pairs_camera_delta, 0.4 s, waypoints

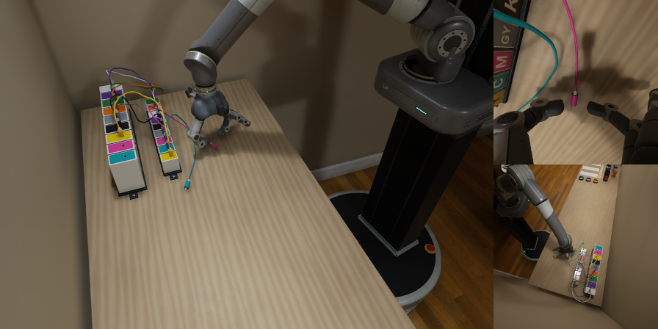R -109 -84 1198, 5 75 66, 73 -48 49, 36, tips 0 -31 158, 30 125 157, 0 29 160, -30 125 157. Base. Camera 813, 0 -71 -70

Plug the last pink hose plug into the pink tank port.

position x=+0 y=+16 z=+15 rotation rx=+0.0 ry=+3.5 rz=+3.4 grip=-11 thumb thumb_x=+0 thumb_y=+5 thumb_z=+0 index index_x=+0 index_y=+0 index_z=+0 middle middle_x=+0 middle_y=-6 middle_z=+0 ring ring_x=+0 ring_y=+0 ring_z=+1 | base forward=+0 left=+0 turn_left=+0.0
